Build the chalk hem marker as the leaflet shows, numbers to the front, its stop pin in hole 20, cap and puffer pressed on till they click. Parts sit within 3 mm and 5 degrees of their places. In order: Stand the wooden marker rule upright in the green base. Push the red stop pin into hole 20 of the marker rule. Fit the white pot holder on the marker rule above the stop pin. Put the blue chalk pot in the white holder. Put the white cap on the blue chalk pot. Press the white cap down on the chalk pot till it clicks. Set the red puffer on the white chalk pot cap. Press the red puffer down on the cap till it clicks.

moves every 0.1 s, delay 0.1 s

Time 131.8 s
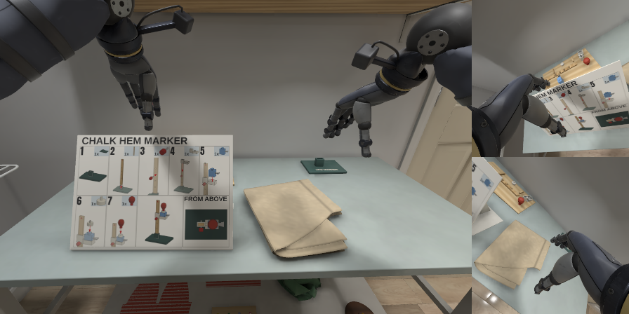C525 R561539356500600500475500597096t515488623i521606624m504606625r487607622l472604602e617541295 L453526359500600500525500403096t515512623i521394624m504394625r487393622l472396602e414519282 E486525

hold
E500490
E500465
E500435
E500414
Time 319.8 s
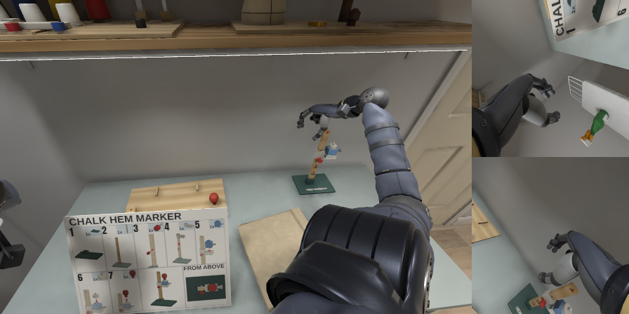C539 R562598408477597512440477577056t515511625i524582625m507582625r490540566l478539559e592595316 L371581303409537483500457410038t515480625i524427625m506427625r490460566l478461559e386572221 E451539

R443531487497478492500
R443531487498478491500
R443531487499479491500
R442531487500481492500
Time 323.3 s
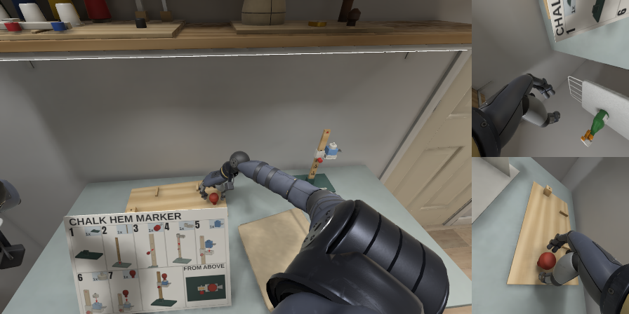C539 R476662385500600500401500516054t515512625i524581625m507581625r490540566l478539559e559608332 L371581303409537483500457410038t515480625i524427625m506427625r490460566l478461559e386572221 E451539

Rt500503499i500496500m500496500
Rt500506498i499498499m500498499r500500499l501500500
Rt501516496i499494499m500494498r500500497l501500498
Rt502525493i498488497m499489496
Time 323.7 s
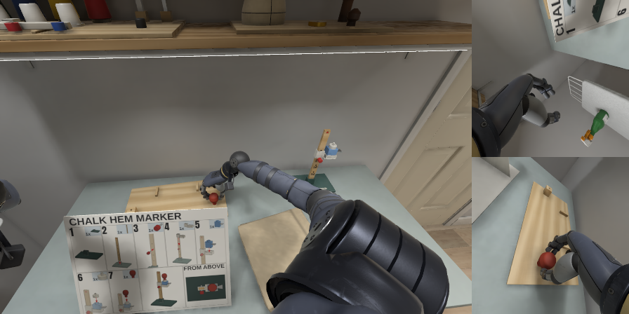C539 R476662385500600500401500516037t515520624i524572625m507572625r490540566l478539559e559608332 L371581303409537483500457410038t515480625i524427625m506427625r490460566l478461559e386572221 E451539

Rt502523494m499489496r500500497l501500497
R500499500t502523494i499486497m499487496r500500497
R500497500r500500497l501501498
R500494500i499487497r500500497l500500498
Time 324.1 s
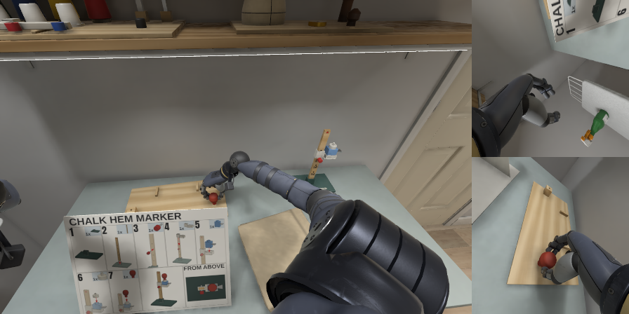C539 R476662385500600500401500516033t515523624i524571625m506571625r490540562l479539556e559608332 L371581303409537483500457410038t515480625i524427625m506427625r490460566l478461559e386572221 E451539

R500488500t502524493i498488497r500500497l500500498
R502482500
R509477499m500489496r500501497l500501498
R520475499500501501500
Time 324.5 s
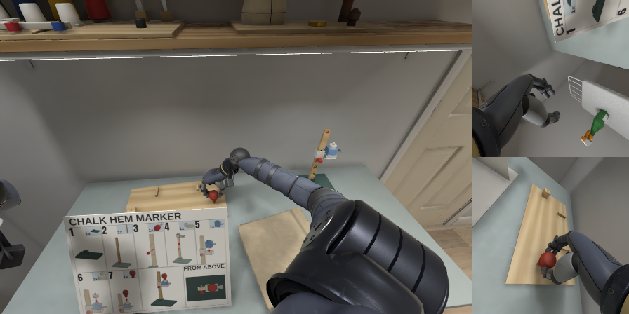C539 R476657386500600500401500516032t515523624i524570625m506570625r490540559l479539554e560607333 L371581303409537483500457410038t515480625i524427625m506427625r490460566l478461559e386572221 E451539

R534474499500503502500
R547475499500504503500r499501499l500501499e544479488
R554475499500504504500e546478482
R557476499500505504500e543482477
